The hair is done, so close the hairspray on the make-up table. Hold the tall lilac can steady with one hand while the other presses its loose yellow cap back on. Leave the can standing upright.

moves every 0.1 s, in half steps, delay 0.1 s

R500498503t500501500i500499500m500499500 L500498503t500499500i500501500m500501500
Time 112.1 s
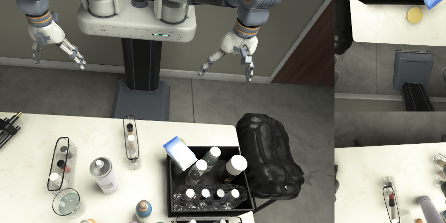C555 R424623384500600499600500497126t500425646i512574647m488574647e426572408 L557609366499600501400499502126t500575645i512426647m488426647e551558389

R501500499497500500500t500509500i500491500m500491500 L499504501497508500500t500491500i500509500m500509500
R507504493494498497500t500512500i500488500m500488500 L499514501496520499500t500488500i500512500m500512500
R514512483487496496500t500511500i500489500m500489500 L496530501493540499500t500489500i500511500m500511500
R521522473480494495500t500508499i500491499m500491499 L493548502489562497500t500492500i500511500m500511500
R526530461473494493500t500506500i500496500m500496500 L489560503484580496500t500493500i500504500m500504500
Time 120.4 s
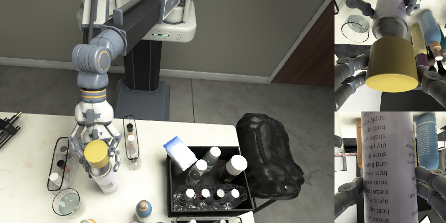C555 R465667309526538411596499528059t500461645i512536646m488537646e446639388 L465633310499582443600500497055t500538645i512466647m488467646e474586368

L500496500
hold
hold
L499508501
L497522500
L496536499
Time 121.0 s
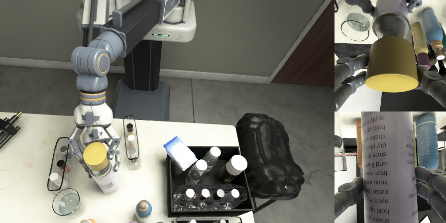C555 R465667309526538411596499528059t500461645i512536646m488537646e446639388 L464634308498582443600500497055t500538645i512466647m488467646e474587367

L496542499
L497540500
L500530500
L501522501
L501516501
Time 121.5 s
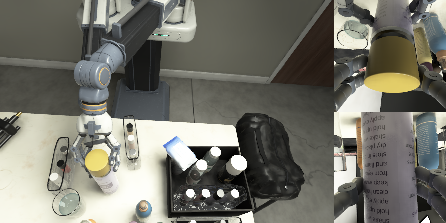C555 R465667309526538411596499528059t500461645i512536646m488537646e446639388 L464644308499582443600500497057t500539646i512465647m488466647e473596367

L499514501
L500514500
L500520500
L501524499
L501524499
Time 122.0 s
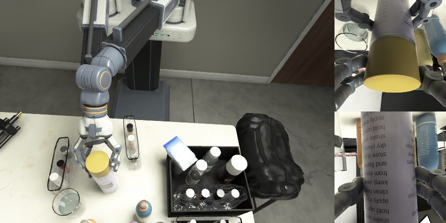C555 R465667309526538411596500528059t500461645i512536646m488537646e446639388 L464647308498582442600500497059t500541645i512465646m488465647e473598367

hold
hold
L500510500
L500498500
L500492500
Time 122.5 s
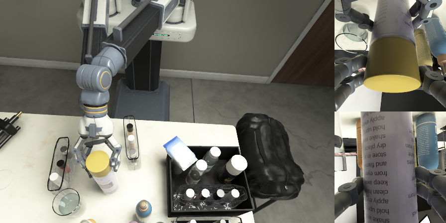C555 R465667309526538411596500528059t500461645i512536646m488537646e446640388 L464647308498582442600500497059t500541645i512465646m488465647e473598367

L501490501
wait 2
Rt500511498i500491499m500491499 L500494503t500488499i500509499m500509499
Rt500501500i500500501m500499500 L500496503t500501500i500501500m500501500
Rt500498500i500501500m500502500 Lt500501500i500499500m500499500
Rt500497500i500503500m500503500 Lt500502500i500497500m500497500
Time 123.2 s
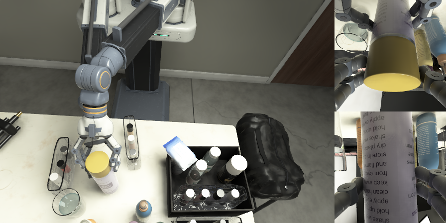C555 R465667309526538411596500528061t500460645i512537647m488538647e446639388 L463646308498582443600500497062t500543646i512463647m488464647e473597367

Rt500497500i500503500m500503500 Lt500503500i500496500m500496500
R500496503t500493500i500509500m500507500 L501496504t500507500i500490500m500489500
R497494511t500485500i500516500m500515500 L502488507t500515500i500483500m500483500
R493492524t500486500i500516500m500515500 L500478511i500484500m500484500
R488486544 L499462518t500508500m500489499
R485484561 L500446525m500495499
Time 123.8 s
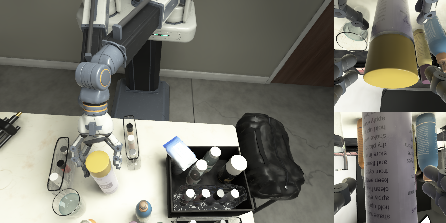C555 R464667311526538411596500528089t500446646i512552647m488552647e445639390 L464644309498582443600500497091t500556646i512448647m488448648e473596368

R480484575 L501432531
R479488582 L501424534
R476494585 L502424535
R476498580 L502428532
R483500561 L500444525
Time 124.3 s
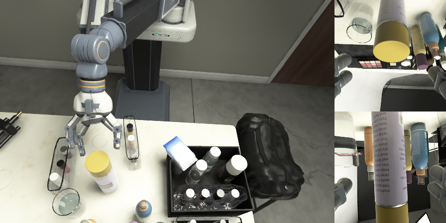C555 R459664329526538411596499528097t500442645i512557647m488557647e441636408 L464628316498582443600500497098t500558646i512443647m488443647e474582374

R489500543 L500462517
R495498523 L502480510
R497498509
hold
hold
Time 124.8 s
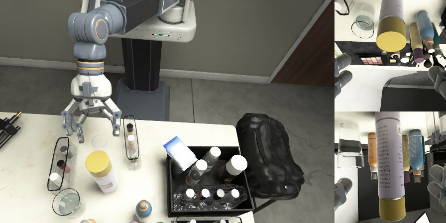C555 R456665339526538411596500528097t500442645i512557647m488557647e439636418 L464620319498582443600500497098t500558646i512443647m488443647e474575378

hold
hold
hold
hold
hold
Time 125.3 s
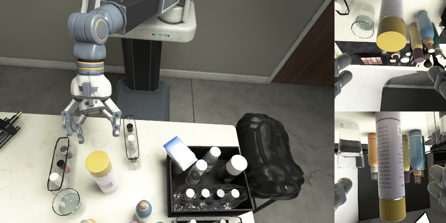C555 R456665339526538411596500528097t500442645i512557647m488557647e439636418 L464620319498582443600500497098t500558646i512443647m488443647e474575378

hold
hold
hold
hold
hold
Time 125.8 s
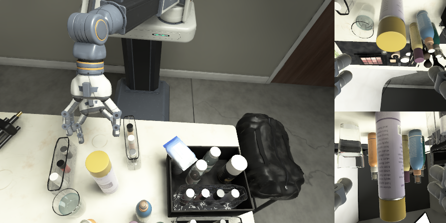C555 R456665339526538411596500528097t500442645i512557647m488557647e439636418 L464620319498582443600500497098t500558646i512443647m488443647e474575378

done
